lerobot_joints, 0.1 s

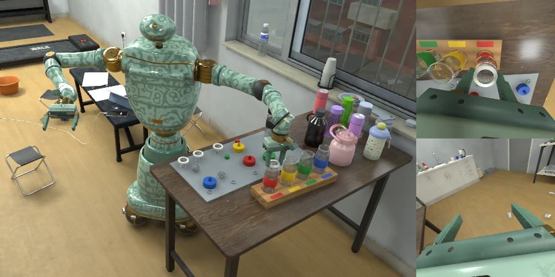R joints 71 84 -75 130 12 -36 -88, 558 -311 975, 92 25 -30, 26 -97 -1, 110. L joints 102 69 -86 56 126 -114 54, 510 613 932, 1 -1 -100, 48 -88 1, 49. Torso joints 244. Base. Camera 1811 528 1840, -83 -13 -54, -19 98 6
{"right_j1.pos": 70.8, "right_j2.pos": 83.6, "right_j3.pos": -75.4, "right_j4.pos": 129.6, "right_j5.pos": 12.3, "right_j6.pos": -36.4, "right_j7.pos": -88.5, "right_grip.pos": 100, "left_j1.pos": 101.8, "left_j2.pos": 68.8, "left_j3.pos": -85.5, "left_j4.pos": 56.1, "left_j5.pos": 125.5, "left_j6.pos": -113.9, "left_j7.pos": 53.5, "left_grip.pos": 45, "t1.pos": 244.1, "forward.pos": 0.0, "left.pos": 0.0, "turn_left.pos": 0.0}

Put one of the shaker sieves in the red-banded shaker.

{"right_j1.pos": 70.8, "right_j2.pos": 83.6, "right_j3.pos": -75.4, "right_j4.pos": 129.6, "right_j5.pos": 12.3, "right_j6.pos": -36.4, "right_j7.pos": -88.5, "right_grip.pos": 100, "left_j1.pos": 101.7, "left_j2.pos": 69.0, "left_j3.pos": -85.6, "left_j4.pos": 56.3, "left_j5.pos": 125.5, "left_j6.pos": -113.8, "left_j7.pos": 53.6, "left_grip.pos": 66, "t1.pos": 244.0, "forward.pos": 0.0, "left.pos": -0.2, "turn_left.pos": 0.0}
